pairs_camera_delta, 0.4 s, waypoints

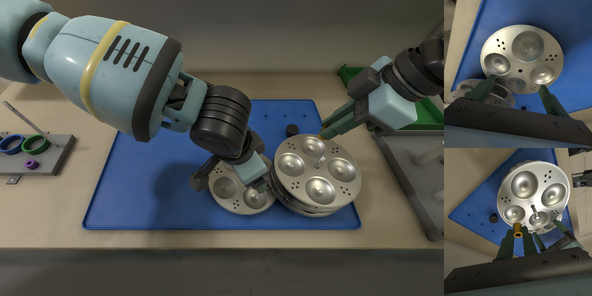R 204 -38 368, -33 41 85, -37 77 -52, 18. L 61 49 438, 30 40 87, -46 -73 50, 91. Base. Head 0 56. Camera 444, 0 -56 -83

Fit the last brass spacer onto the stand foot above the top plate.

R: position x=-8 y=+30 z=-35 rotation rx=-0.3 ry=-6.2 rz=-9.2 grip=-8 | L: position x=+1 y=+1 z=+0 | base forward=+0 left=+0 turn_left=+0.0
